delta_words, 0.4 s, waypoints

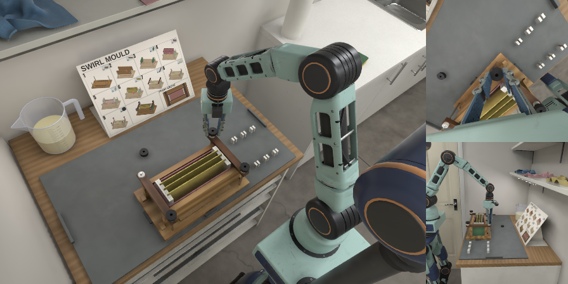R 67 885 675, 1 100 0, 100 -1 7, 30. Base. Camera 1052, 6 82 57, 100 -8 0

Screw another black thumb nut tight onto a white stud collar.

R up 1 away 3 cw 48 close 30 B500500500
